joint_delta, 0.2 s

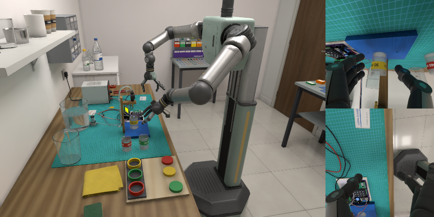R joints 77 63 -97 110 -75 -12 -43, 441 -334 137, 0 0 -100, -100 1 0, 80, tips 0 -50 145, 23 102 129, 0 48 146, -23 102 130. L joints 53 34 -104 109 4 -65 -1, 518 29 86, 69 -18 -70, 24 97 -1, 69, tips 0 44 145, 23 -42 147, 0 -43 147, -23 -43 146. Torso joints 812. Base. Camera 613 1211 710, -15 -89 -42, -99 17 1

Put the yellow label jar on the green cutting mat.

R500500500500500500500501t500500500m500500500r500500500 L486478544445455532510501t500500500i500500500m500499500r500500500 B500500500
